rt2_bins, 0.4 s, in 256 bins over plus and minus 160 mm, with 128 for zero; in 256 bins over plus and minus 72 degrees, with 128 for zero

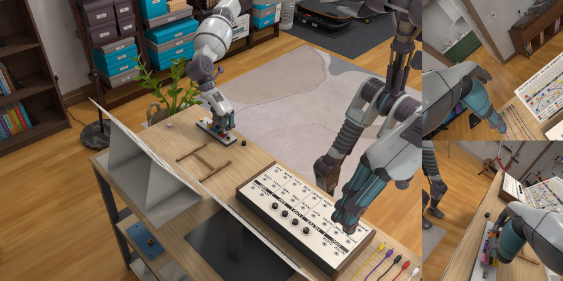R 590 -251 45, 0 0 -100, -8 100 0, 3, tips 24 41 133, 27 73 136, 9 55 79. L 771 488 483, 0 0 -100, -100 0 0, 119, tips 22 14 152, 30 -130 154, 6 -130 154. Base. Camera 1186 668 936, -38 -65 -66, -86 52 -1

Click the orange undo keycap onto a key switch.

0 128 128 122 120 127 128 255 128 128 128 128 128 128 128 128 128 128 128 128 128 128 128 0 128 128 128 128 128 128 128 128 128 128 128 128
